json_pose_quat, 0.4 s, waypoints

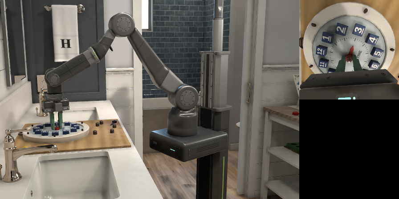R 579 -263 949, 0 0 -100, -100 4 0, 21. Base. Camera 1070 1091 1315, -59 -79 -17, -80 60 0
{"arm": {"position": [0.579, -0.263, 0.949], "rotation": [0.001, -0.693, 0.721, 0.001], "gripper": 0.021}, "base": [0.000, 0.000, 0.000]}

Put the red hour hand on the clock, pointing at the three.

{"arm": {"position": [0.580, -0.264, 0.948], "gripper": 0.031}}
